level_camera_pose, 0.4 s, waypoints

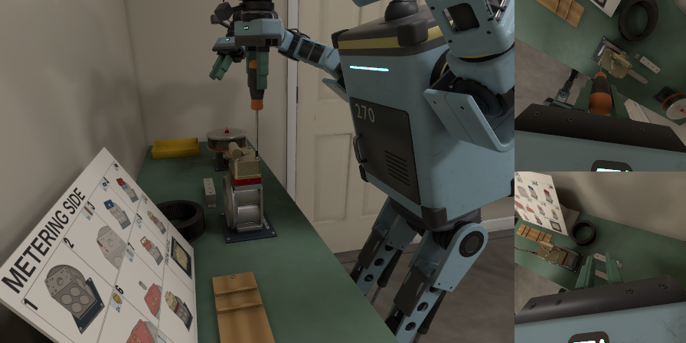R -123 64 1013, -46 77 -45, -70 0 71, 20. L -2 63 721, -2 100 3, -51 -3 86, 29. Base. Camera 1276, -1 35 94, 100 3 0
R469516503454577455430500571020 L500516430498600503449497586029 B500500500

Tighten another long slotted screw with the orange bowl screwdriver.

L499517431499600501468499595011
